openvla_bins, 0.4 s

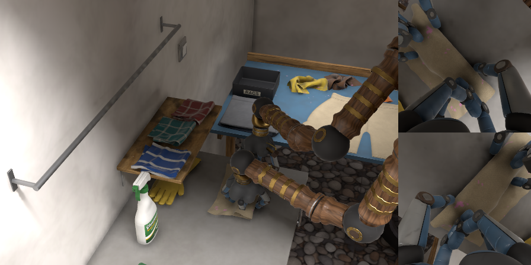R 217 169 1926, -7 92 38, -95 -19 27, 88, tips 0 -45 179, -25 0 113, 0 62 180, 14 0 153. L 173 255 1809, 12 57 81, 95 18 -27, 74, tips 0 43 179, -25 0 113, 0 -51 180, 16 0 149. Base. Camera 2206, -1 -81 -59

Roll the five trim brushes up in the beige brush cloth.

128 128 128 128 128 128 113 128 128 128 128 128 128 128 128 128 128 128 128 128 128 128 128 128 128 84 128 125 128 128 128 128 127 129 128 128 128 128 128 128 128
